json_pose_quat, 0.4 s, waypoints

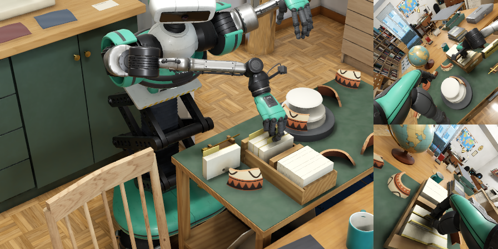R 643 36 105, 9 -3 -100, 100 -3 9, 0, tips 15 39 124, 24 51 126, 6 53 125, -10 43 56, -22 42 51. L 426 251 323, 0 0 -100, -100 8 0, 96, tips 15 12 123, 21 -106 124, 4 -106 125, -13 -107 122, -28 -104 102. Base. Camera 1819 -1005 1235, -70 43 -57, 53 85 -2
{"right": {"position": [0.643, 0.036, 0.105], "rotation": [0.043, 0.718, 0.694, 0.020], "gripper": 0.000, "thumb": [0.015, 0.039, 0.124], "index": [0.024, 0.051, 0.126], "middle": [0.006, 0.053, 0.125], "ring": [-0.010, 0.043, 0.056], "little": [-0.022, 0.042, 0.051]}, "left": {"position": [0.426, 0.251, 0.323], "rotation": [0.002, 0.677, -0.736, -0.001], "gripper": 0.096, "thumb": [0.015, 0.012, 0.123], "index": [0.021, -0.106, 0.124], "middle": [0.004, -0.106, 0.125], "ring": [-0.013, -0.107, 0.122], "little": [-0.028, -0.104, 0.102]}, "base": [0.000, 0.000, 0.000]}

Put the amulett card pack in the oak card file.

{"right": {"position": [0.643, 0.036, 0.110], "rotation": [0.042, 0.718, 0.694, 0.018], "thumb": [0.015, 0.038, 0.124], "index": [0.024, 0.052, 0.126], "middle": [0.006, 0.054, 0.125], "ring": [-0.010, 0.042, 0.056]}, "left": {"position": [0.427, 0.252, 0.323]}}
